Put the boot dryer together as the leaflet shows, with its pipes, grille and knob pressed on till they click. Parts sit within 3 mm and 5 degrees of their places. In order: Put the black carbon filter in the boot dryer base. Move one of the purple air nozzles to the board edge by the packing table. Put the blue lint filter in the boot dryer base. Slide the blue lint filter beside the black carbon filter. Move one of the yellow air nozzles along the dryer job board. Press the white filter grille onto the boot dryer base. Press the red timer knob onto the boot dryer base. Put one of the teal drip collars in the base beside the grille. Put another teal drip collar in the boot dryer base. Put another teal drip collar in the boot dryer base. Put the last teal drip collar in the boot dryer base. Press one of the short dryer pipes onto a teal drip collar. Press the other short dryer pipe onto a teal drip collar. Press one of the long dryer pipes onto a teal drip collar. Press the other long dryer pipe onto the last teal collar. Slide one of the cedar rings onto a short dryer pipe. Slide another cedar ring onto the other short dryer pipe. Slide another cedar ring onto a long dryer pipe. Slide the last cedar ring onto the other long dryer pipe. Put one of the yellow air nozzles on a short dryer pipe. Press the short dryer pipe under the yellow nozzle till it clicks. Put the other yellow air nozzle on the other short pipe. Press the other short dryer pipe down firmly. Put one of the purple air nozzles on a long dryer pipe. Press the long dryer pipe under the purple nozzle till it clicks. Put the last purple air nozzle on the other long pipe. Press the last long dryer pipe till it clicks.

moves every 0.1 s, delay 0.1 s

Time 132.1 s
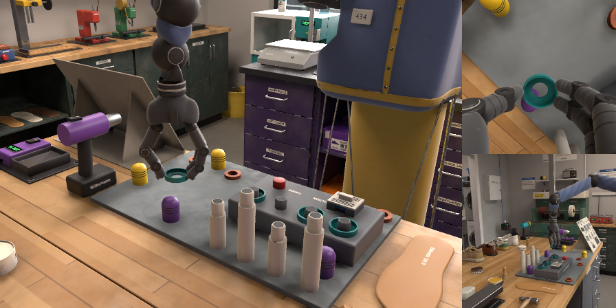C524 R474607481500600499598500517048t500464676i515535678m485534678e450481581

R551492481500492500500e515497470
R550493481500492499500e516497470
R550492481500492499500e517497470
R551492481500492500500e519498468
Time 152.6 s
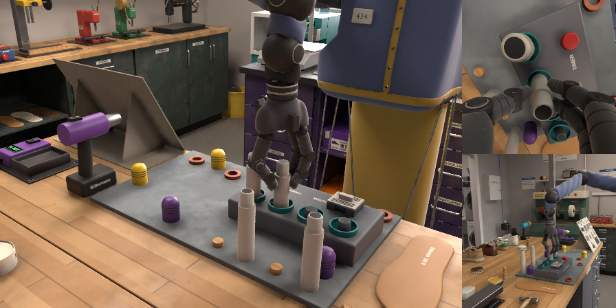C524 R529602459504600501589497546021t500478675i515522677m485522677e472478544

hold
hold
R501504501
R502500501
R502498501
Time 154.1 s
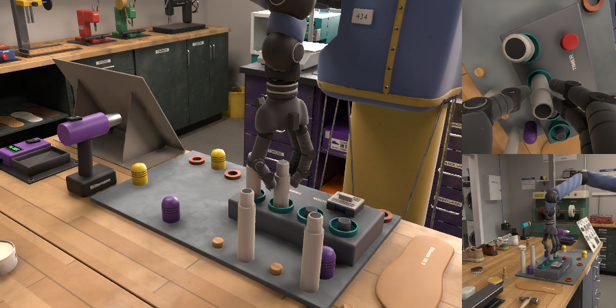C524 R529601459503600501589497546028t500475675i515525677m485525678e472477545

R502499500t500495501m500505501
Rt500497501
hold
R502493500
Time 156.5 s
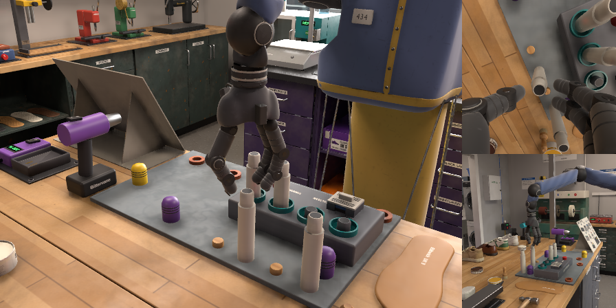C524 R510591432500600500589500546042t500467676i515531678m485532678e484473534

R502542501e497527493
R501540501e498526493
R501529501e499521494
R502517500
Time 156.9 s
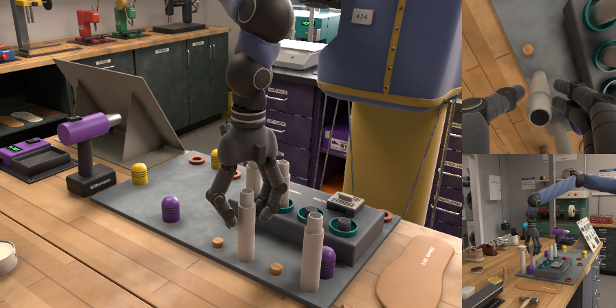C524 R510608432500600500589500546042t500467676i515531678m485532678e483483531

R502507500
hold
R501499501
hold
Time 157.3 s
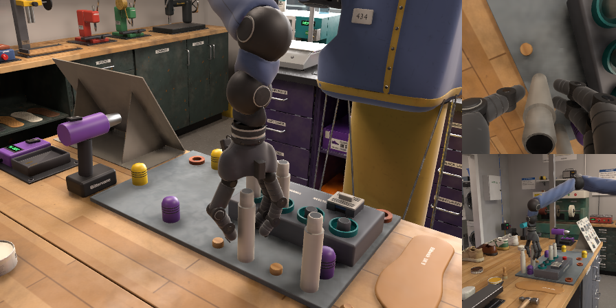C524 R510613431500600499589500546042t500467676i515531678m485532678e483487530

hold
hold
Rt500508500i500492500m500491500
Rt500512500i500489500m500488500
Rt500501500i500499500m500499499
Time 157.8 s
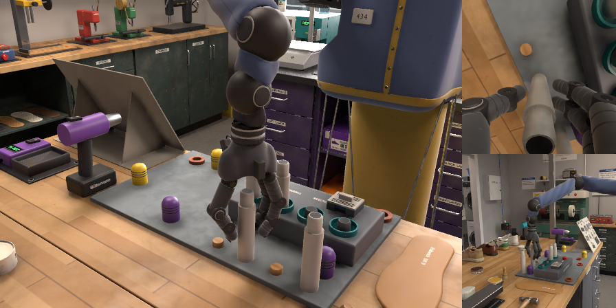C524 R510614431500600499589500546039t500469676i515530678m485530678e482487530

Rt500508498i500494499m500493498
Rt500517494i500487496m500486496
Rt500527489i500479493m500478493
Rt500525488i500480492m500479492
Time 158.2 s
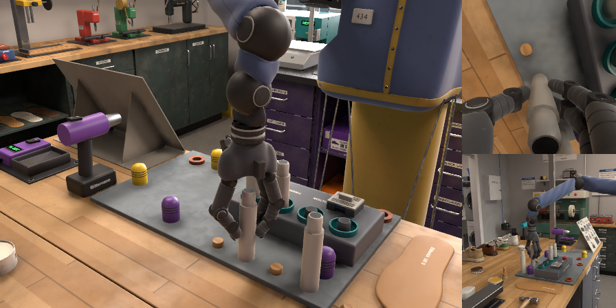C524 R510614431500600499589500546022t500477676i515522677m485522678e482487530

Rt500526488i500479492m500478491
Rt500526488m500477491
Ri500478492
Rt500527488m500476491
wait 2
R501487500
R503475501
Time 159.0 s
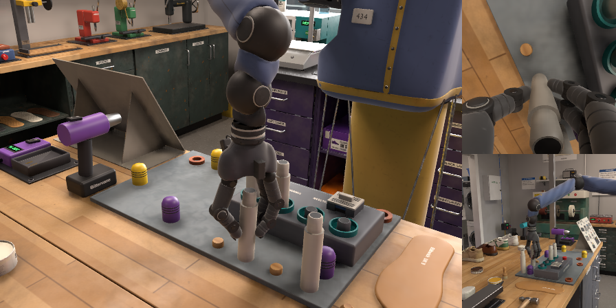C524 R510614432500600499589500546021t500478675i515522677m485522678e482487530

R511465505
R520463509500500499500
R530468514e502482505
R539477518e502486504
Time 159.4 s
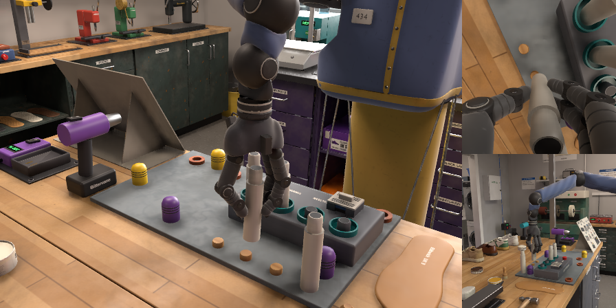C524 R514601434500600499589500546021t500478675i515522677m485522678e482479533

R543481520501499498500e502490502
R543482520e501493502
R542484520501500498500e502495500
R539489519e503496499
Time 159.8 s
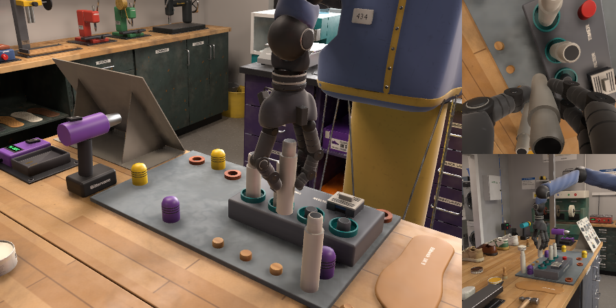C524 R531592442502600499589499546021t500478675i515522677m485522678e482473536

R528501513501500498500
R516512507
R506511503
hold
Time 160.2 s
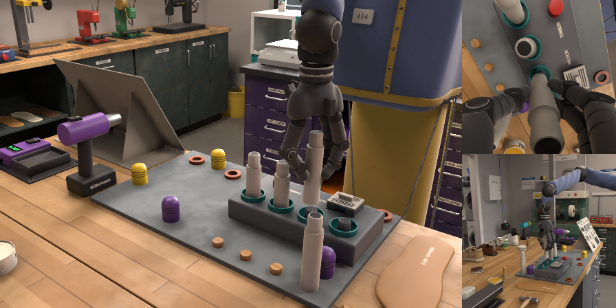C524 R543592448503600499589497546021t500478675i515522677m485522678e483473535

R502499500
hold
hold
hold
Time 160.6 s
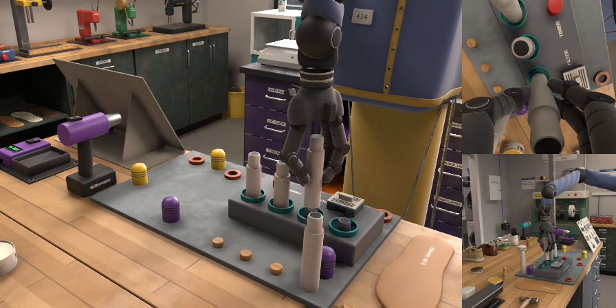C524 R543593448504600500589497546021t500478675i515522677m485522678e483474535

R501502500
R501505500501501500500
R502507501
R502507501
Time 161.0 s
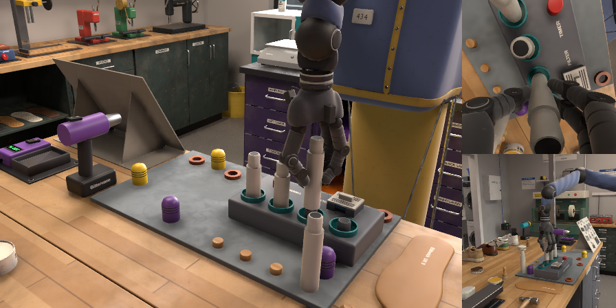C524 R543595448504600500589496546021t500478675i515522677m485522678e483475534

R502508500
R502509500
R502508500
R501505500
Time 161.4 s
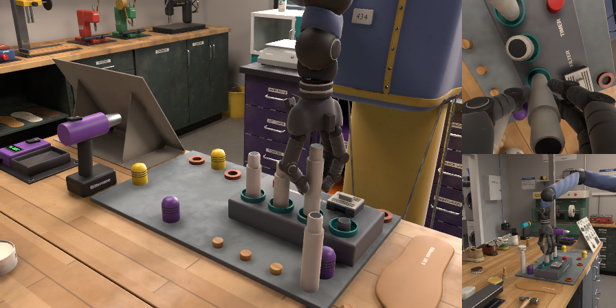C524 R543599448504600501589496545021t500478675i515522677m485522678e483478533

hold
R502500501
hold
hold
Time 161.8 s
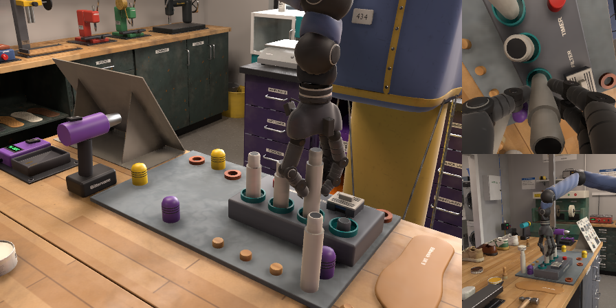C524 R543600448504600501589496545021t500478675i515522677m485522678e482479533

R502503500
R502506500
R501508501
R501510501
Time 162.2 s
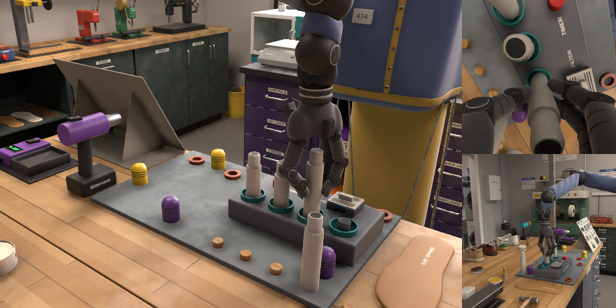C524 R543601448504600500589496545021t500478675i515522677m485522678e483479533

hold
R502509501
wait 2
R502504501
R502500501
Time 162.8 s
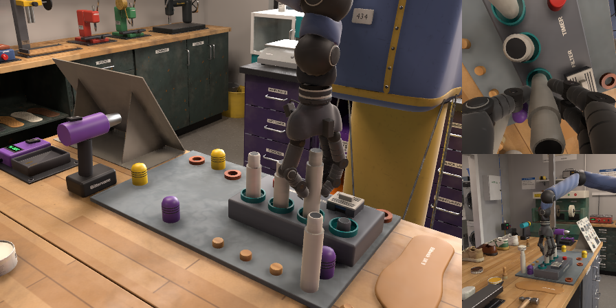C524 R543601448504600500589496545021t500479675i515522677m485522678e482479533

R502498501
R502496501
Re501496500
hold
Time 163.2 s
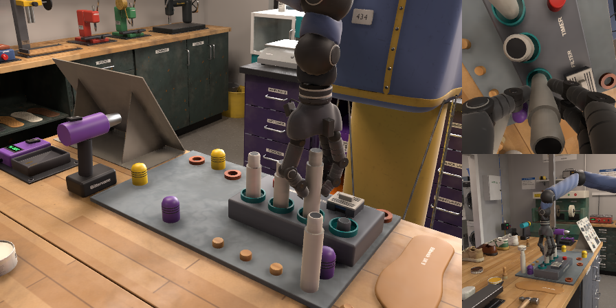C524 R543601448504600501589496545021t500478675i515522677m485522678e482479533

hold
Rm500478491
Rt500520491i500484494m500483494
Rt500507497i500495498m500494498
Rt500499500i500501500m500501500
Rt500498500i500502500m500502500
R501497500t500498500i500503500m500503500
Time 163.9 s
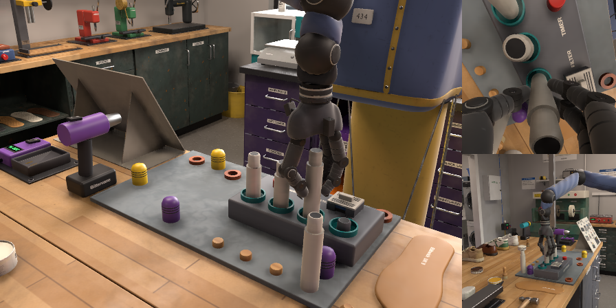C524 R543600448504600501589496545024t500476676i515522678m485522678e483478533

Rt500497500i500504500m500504500
Rt500492500i500508500m500509500
Rt500493500i500506500m500507499
Ri500504500m500504500
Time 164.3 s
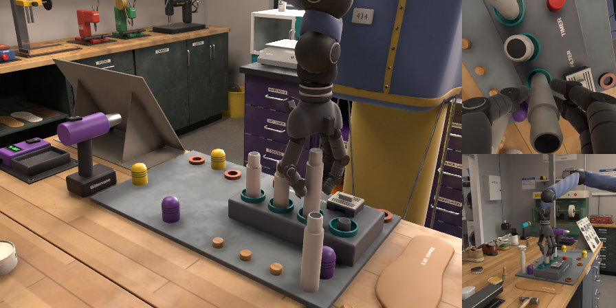C524 R543600448504600501589496545030t500473676i515526678m485526678e483477533

hold
R502497500i500501500
R502487500t500500501
R501473500
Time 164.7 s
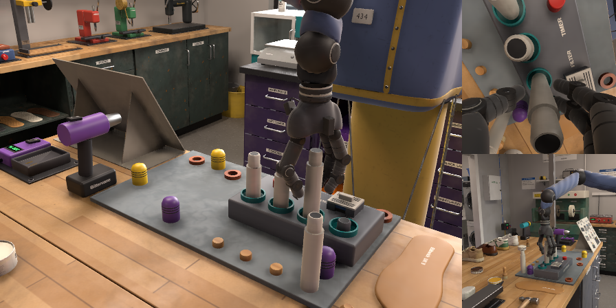C524 R543600448504600501589496545042t500467676i515531678m485532678e483477533

R501459500
R502451499500499500500
R500450490500496501500e517461504
R499456478500493501500e530456496
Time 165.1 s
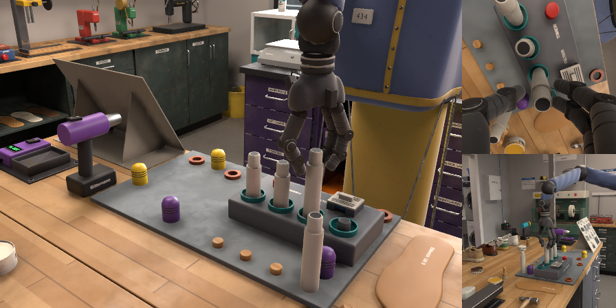C524 R543587448504600500589496546042t500467677i515531678m485532678e483469536

R498474463500488501500e536474483
R495491452500484502500e537494473
R493502447499483502500e539504468
R493507448499483502500
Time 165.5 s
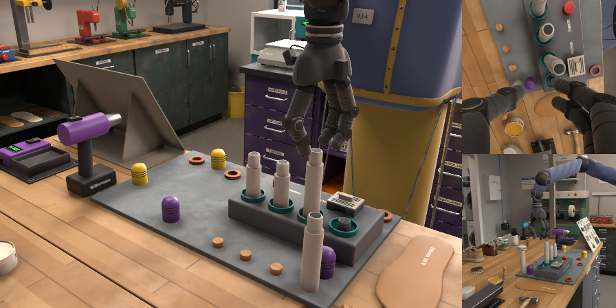C524 R541572433503600501580497560042t500467677i515532678m485532678e498456530

R494516454498484502500e532522468
R496524462498487502500e524530471
R497528476498492501500
R500525490498496501500
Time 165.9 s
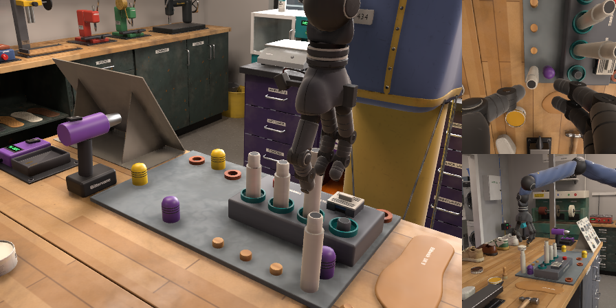C524 R538579413501600501564499577042t500467677i515532678m485532678e512463517

R500516499
R501505501
hold
hold
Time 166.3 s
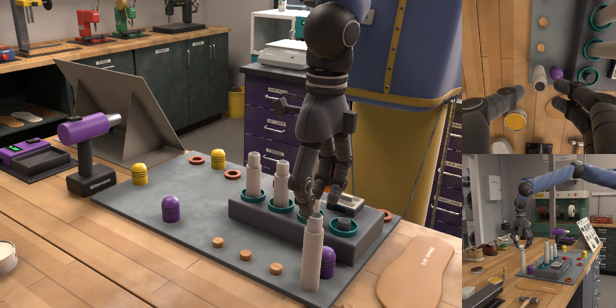C524 R538586410500600499561500579042t500467677i515532678m485532678e513468515

hold
hold
R501500501
hold
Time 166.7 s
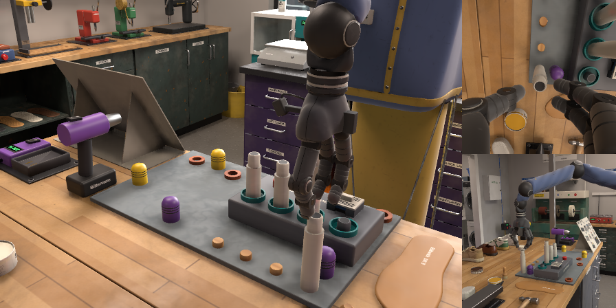C524 R538586410500600499561500579042t500467677i515532678m485532678e513468515

hold
hold
R501509501501500500500
R501521501
R501534500
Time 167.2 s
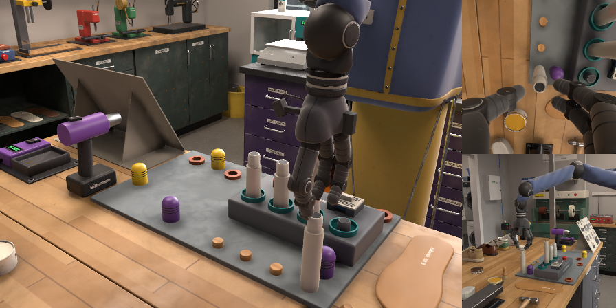C524 R538587410500600500561500579042t500467677i515532678m485532678e513469514

R501540500
R502542501
R501538501
R501529501e503520493
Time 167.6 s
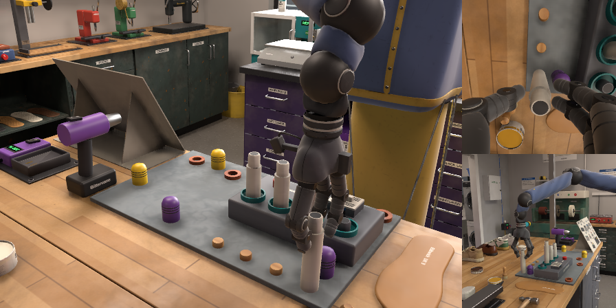C524 R538604410501600501561499579042t500467677i515532678m485532678e512480511

R501518501e504514494
R502507501
hold
hold
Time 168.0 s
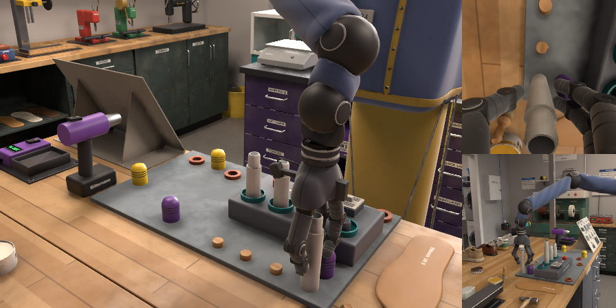C524 R538614410500600500561499579042t500467677i515532678m485532678e512485510

hold
R501499500t500509500i500492500m500491500
Rt500512500i500488500m500488500
Rt500504499i500498500m500497499
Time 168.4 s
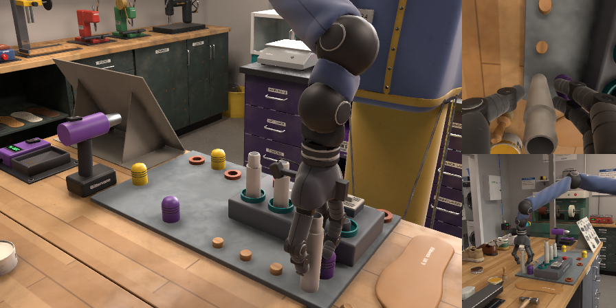C524 R538614410500600500561500579041t500467677i515531678m485531678e511485510

Rt500513495i500490497m500490497
Rt500523490i500483494m500482493
Rt500525489i500480493m500479493
Rt500523490
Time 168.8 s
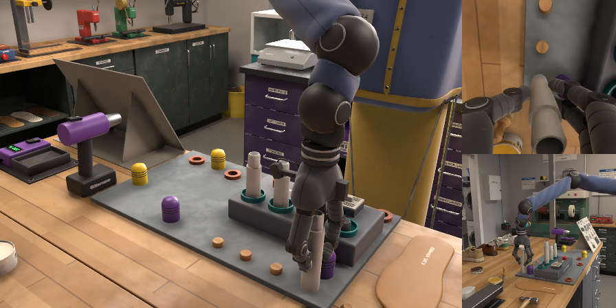C524 R538614410500600500561500579023t500477675i515523677m485523678e511485510

Rt500524489i500481493m500479492
hold
Rt500525489
Ri500480493m500478492
Rt500526488i500480492
Ri500479492m500477491
R501498501t500527488
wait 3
R502488500
R502476501
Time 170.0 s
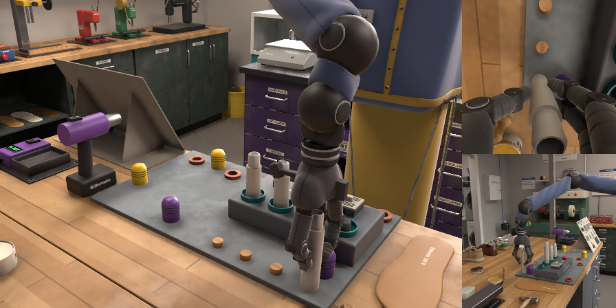C524 R537614410500600500561500579021t500479675i515522677m485523677e511485510

R504464505
R508459511501500500500
R516462520
R523471529502500500500
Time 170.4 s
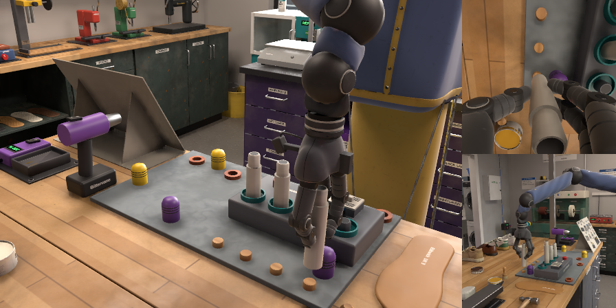C524 R539600412500600500561500579021t500479675i515522677m485523677e510476513

R526479534502501499500e492482511
R528485536503500499500
R529490537503500499500
R527496534503500499500
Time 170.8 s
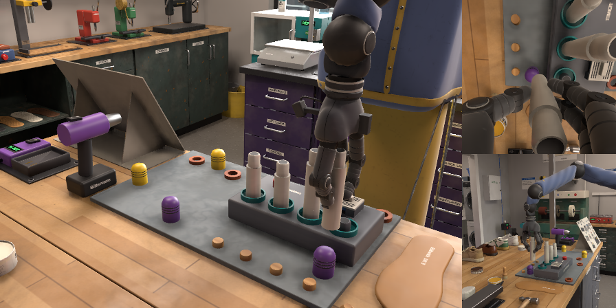C524 R548591424501600501562499579021t500479675i515522677m485523677e506467519

R519505523
R510513512
R505511504501500499500
R502504501501500499500
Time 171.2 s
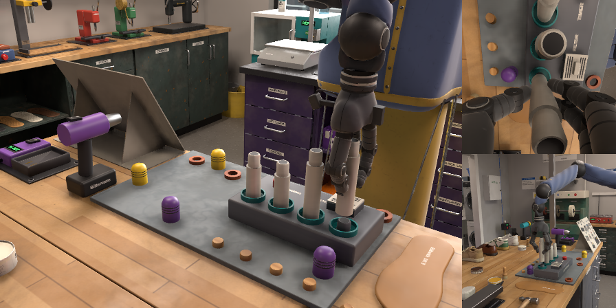C524 R557592436501600504561496579021t500479675i515522677m485523677e503467521

hold
Rt500526488i500478491
hold
R502502500
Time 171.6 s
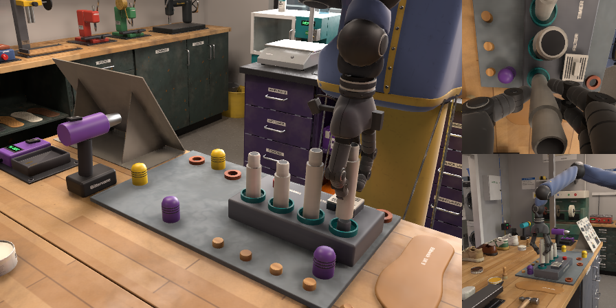C524 R557594437502600504561495579021t500479675i515522677m485522677e502468521

R502505500
R502507500
R501507500
R501509501
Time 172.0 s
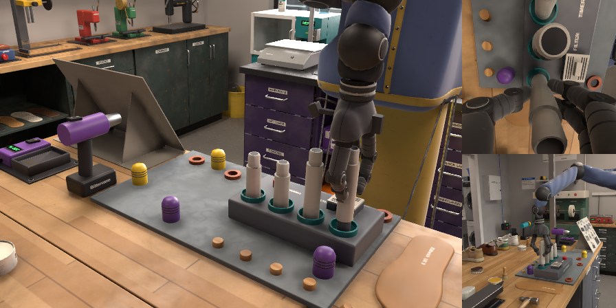C524 R557596437502600505561495579021t500479675i515522677m485522677e502470520

R501510501
R502508501
R502506500
hold
